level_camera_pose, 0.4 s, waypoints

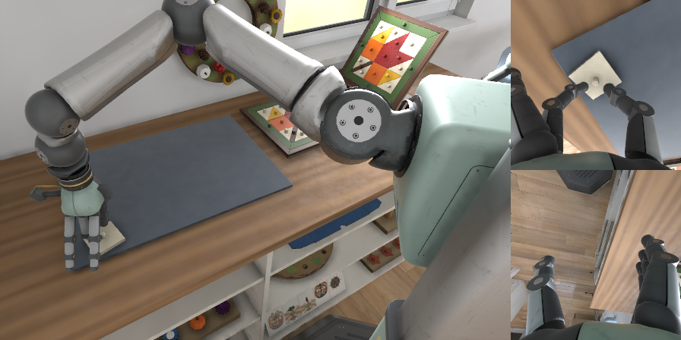R 619 399 703, 1 100 -1, -74 1 67, 126, tips 0 -75 145, 23 74 147, 0 74 147, -23 74 147. L -326 596 461, 1 100 1, -4 -1 100, 22, tips 0 21 145, 23 -102 129, 0 -19 147, -23 -102 129. Base. Camera 646, 2 67 74, 100 -3 0
R655600426501600499426501567126t500500500i500500500m500500500r500500500 L419649365501600501496499600022t500500500i500500500m500500500r500500500 B500500500

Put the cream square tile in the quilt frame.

R655600426501600499425501567126 L418653365500600501496499600019t500497500m500504500
